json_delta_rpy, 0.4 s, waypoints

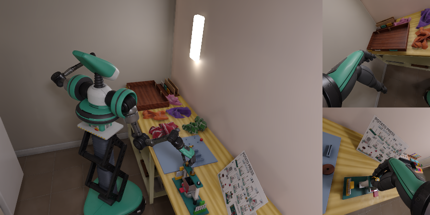R 19 -684 1042, 0 0 -100, 33 -94 0, 12, tips 15 33 125, 21 58 126, 4 61 126, -12 60 122, -27 61 109. L 394 314 1250, 0 0 -100, -100 0 0, 96, tips 15 12 123, 21 -106 124, 4 -106 125, -13 -107 122, -28 -104 102. Base. Camera -960 -1010 2044, 75 41 -52, 50 -87 4

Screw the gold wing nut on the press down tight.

{"right": {"position": {"x": 0.1, "y": 0.2, "z": 0.2}, "grip": 0.00, "thumb": {"thumb_x": 0.1, "thumb_y": 8.1, "thumb_z": 0.1}, "index": {"index_x": 0.0, "index_y": -5.2, "index_z": -0.7}, "middle": {"middle_x": 0.1, "middle_y": 0.7, "middle_z": -1.3}, "ring": {"ring_x": 0.0, "ring_y": -9.8, "ring_z": 0.1}, "little": {"little_x": -0.1, "little_y": -7.4, "little_z": 0.0}}, "left": {"position": {"x": 0.1, "y": 0.6, "z": 0.3}, "rotation": {"roll": 0.1, "pitch": 0.0, "yaw": 0.0}}, "base": {"forward": 0.0, "left": -0.1, "turn_left": 0.0}}
